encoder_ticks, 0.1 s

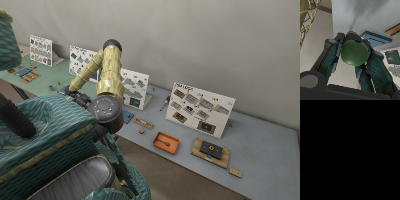R joints 97 37 47 100 120 99 29, 539 -275 100, -76 -33 -57, 40 -92 0, 31. Torso joints 806. Base. Camera -353 -112 976, 55 -44 -71, -65 -76 -3
3152,2465,2588,3186,3414,3172,2381,31,806,0,0,2048

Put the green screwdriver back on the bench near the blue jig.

3131,2450,2588,3157,3405,3157,2369,22,805,0,0,2048
